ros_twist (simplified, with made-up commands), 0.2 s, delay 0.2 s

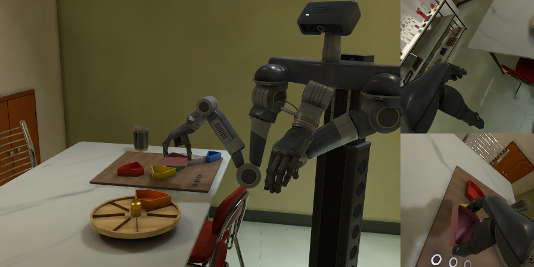R 298 -476 127, -1 -1 -100, 41 -91 1, 84, tips 15 -2 125, 24 97 126, 6 97 125, -10 42 56, -22 42 51. L 493 144 243, 0 0 -100, -100 -1 0, 96, tips 15 12 123, 21 -106 124, 4 -106 125, -12 -107 122, -28 -104 102. Base. Camera 1372 729 627, -68 -69 -25, -71 70 1

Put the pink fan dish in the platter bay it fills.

right_twist: {linear: {x: 0.226, y: 0.067, z: 0.000}, angular: {x: -0.03, y: -0.01, z: -0.50}}
right_gripper: {position: 0.069}
right_thumb: {thumb_x: 0.000, thumb_y: 0.000, thumb_z: 0.000}
right_index: {index_x: 0.000, index_y: 0.000, index_z: 0.000}
right_middle: {middle_x: 0.000, middle_y: 0.000, middle_z: 0.000}
right_ring: {ring_x: 0.000, ring_y: 0.000, ring_z: 0.000}
right_little: {little_x: 0.000, little_y: 0.000, little_z: 0.000}
left_twist: {linear: {x: 0.000, y: 0.000, z: 0.000}, angular: {x: 0.00, y: 0.00, z: 0.00}}
left_gripper: {position: 0.096}
left_thumb: {thumb_x: 0.000, thumb_y: 0.000, thumb_z: 0.000}
left_index: {index_x: 0.000, index_y: 0.000, index_z: 0.000}
left_middle: {middle_x: 0.000, middle_y: 0.000, middle_z: 0.000}
left_ring: {ring_x: 0.000, ring_y: 0.000, ring_z: 0.000}
left_little: {little_x: 0.000, little_y: 0.000, little_z: 0.000}
cmd_vel: {linear: {x: 0.000, y: 0.000}, angular: {z: 0.00}}
